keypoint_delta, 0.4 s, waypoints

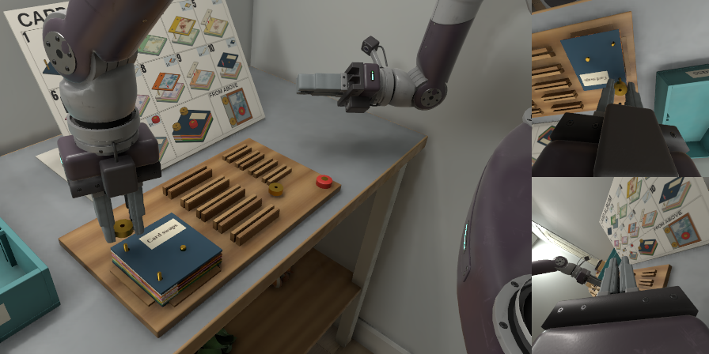R 88 301 702, -100 0 -9, -6 70 71, 8. L -151 363 386, 0 100 -1, -87 0 -49, 23. Base. Camera 450, 4 59 81, 100 -7 0

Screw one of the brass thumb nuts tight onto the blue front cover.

R499500500501498497500504504 L499518501520500511480500489 B500500500
